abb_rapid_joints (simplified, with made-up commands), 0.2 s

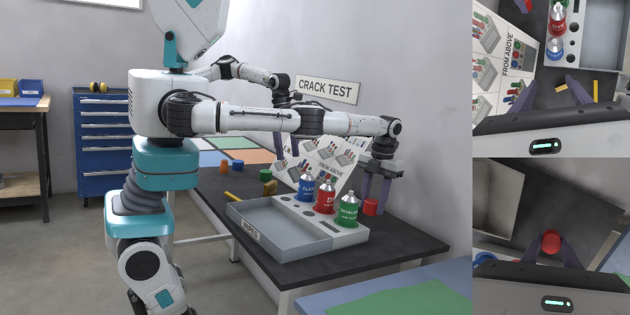R joints 92 22 -102 33 -80 86 -7, 643 -307 61, 0 0 -100, 29 -96 0, 46. L joints 110 15 -101 92 -73 67 7, 468 -52 162, 12 -27 -96, -93 -38 -1, 74. Torso joints 358. Base. Camera -149 -1114 489, 35 89 -28, 94 -35 8
T_ROB_R: MoveAbsJ [91.9,22.0,-101.6,32.6,-80.0,85.8,-6.7], v10, fine, tool0;
T_ROB_R: g_MoveTo 46.0;
T_ROB_L: MoveAbsJ [110.3,14.7,-101.3,91.7,-72.7,66.7,6.6], v10, fine, tool0;
T_ROB_L: g_MoveTo 74.4;
Set_torso [358.4];
Set_base [0.0,0.0,0.0];

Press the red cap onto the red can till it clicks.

T_ROB_R: MoveAbsJ [95.2,22.4,-101.2,33.3,-79.7,89.2,-6.4], v200, fine, tool0;
T_ROB_R: g_MoveTo 41.9;
T_ROB_L: MoveAbsJ [111.5,22.0,-102.8,98.1,-72.4,66.6,5.1], v300, fine, tool0;
Set_base [-0.2,0.0,0.0];
